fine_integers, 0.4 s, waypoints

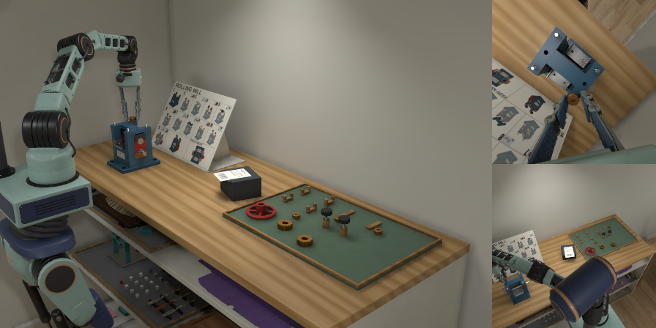R 531 435 188, 0 0 -100, -82 57 0, 31. Base. Camera -521 -1573 830, 59 72 -36, 77 -63 -1
53073,43536,18761,-14527,27821,-50,3146,0,0,0

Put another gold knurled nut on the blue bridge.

53150,43473,19449,-14541,27806,-62,3563,-1,-17,-2
